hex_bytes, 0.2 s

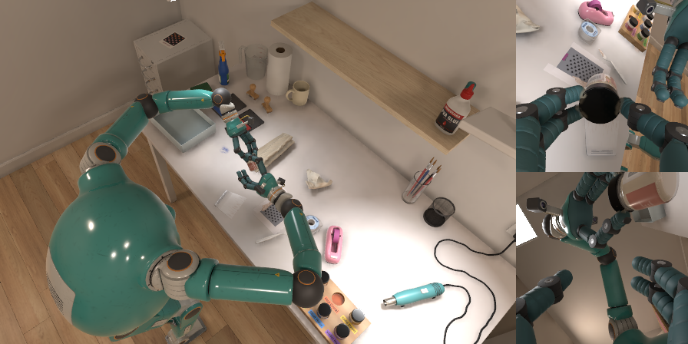R -16 1048 746, -64 4 76, -27 92 -27, 62, tips 0 -40 145, 12 39 147, -12 39 146. L -5 1103 829, 44 63 -64, -45 -46 -77, 32, tips 0 24 145, 12 -25 146, -12 -25 147. Base. Camera 1305, 2 82 57, 100 -3 0

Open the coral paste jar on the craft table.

80582965B7C87FE71E8078008008008008008008008008008576DC904913509C55DCA800800800800800800800800800800800800
